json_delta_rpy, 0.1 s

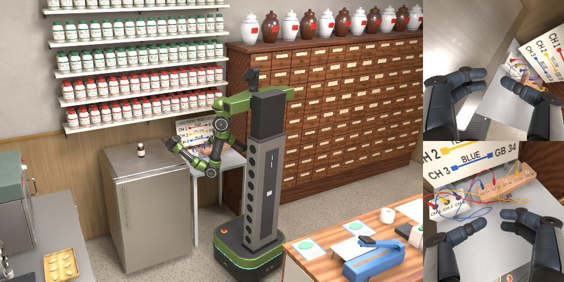R 451 31 162, 67 -37 -65, -49 -87 -1, 20, tips 0 -19 129, 12 18 130, -12 18 130. L 496 359 214, 65 -24 -73, 26 -83 50, 21, tips 0 20 130, 12 -18 130, -12 -18 131. Base. Camera -1659 1605 1385, 73 -54 -41, -60 -80 0

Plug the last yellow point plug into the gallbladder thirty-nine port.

{"right": {"position": {"x": -3.2, "y": 4.0, "z": 1.4}, "rotation": {"roll": 0.2, "pitch": 0.9, "yaw": 1.4}}}
